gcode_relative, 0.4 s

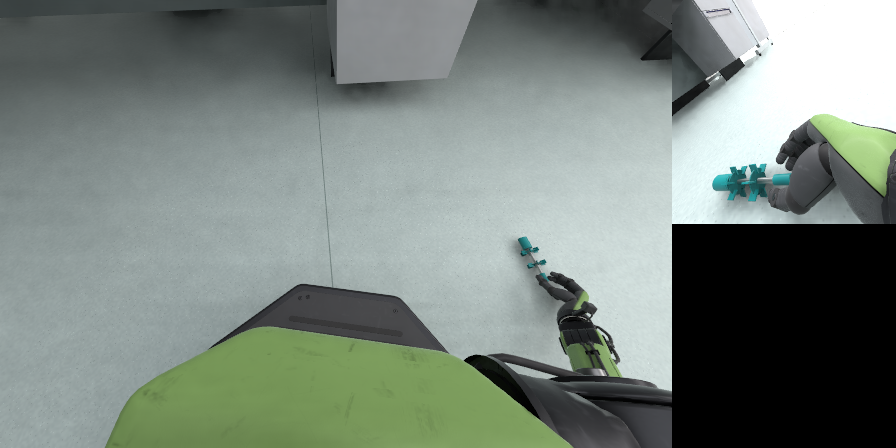R 418 -587 32, 82 30 -49, 25 -95 -16, 31, tips 15 24 124, 24 70 125, 6 70 125, -10 40 66. Base. Camera 115 8 761, 48 6 -87, 13 -99 0

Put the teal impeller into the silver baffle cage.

G91 G1 X0.3 Y0.6 Z-2.1 A-0.3 B-0.1 C0.2 S31.2
